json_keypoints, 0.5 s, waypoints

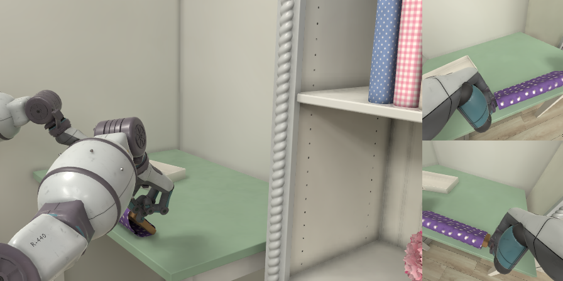R 708 -111 68, -11 31 -94, 99 -1 -12, 0, tips 29 53 100, 26 59 153, 9 54 93. L 710 187 67, -12 -31 -94, -99 0 13, 0, tips 30 -55 100, 26 -57 152, 8 -54 93. Base. Camera 199 -1044 496, 59 78 -22, 80 -60 2
{"right": {"points": [721.6, -148.2, 181.2, 698.1, -110.9, 69.2, 718.0, -111.2, 66.7], "thumb": [29.2, 53.4, 100.2], "index": [26.0, 58.8, 153.2], "middle": [8.7, 54.2, 93.2]}, "left": {"points": [724.0, 224.4, 180.2, 699.7, 187.1, 68.3, 719.5, 187.2, 65.8], "thumb": [29.6, -54.8, 99.7], "index": [26.4, -56.8, 152.3], "middle": [8.2, -54.4, 92.8]}, "base": [0.0, 0.0, 0.000]}

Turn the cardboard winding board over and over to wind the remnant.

{"right": {"points": [781.5, -145.8, 169.2, 701.9, -108.4, 87.0, 717.4, -108.5, 74.3], "thumb": [29.3, 54.5, 99.9], "index": [26.0, 60.8, 154.2], "middle": [8.4, 54.7, 93.8]}, "left": {"points": [783.8, 223.1, 169.1, 704.1, 185.1, 87.2, 719.6, 185.1, 74.6], "thumb": [29.7, -55.1, 99.9], "index": [26.4, -57.8, 152.3], "middle": [8.5, -54.4, 93.2]}, "base": [0.1, 0.0, 0.000]}
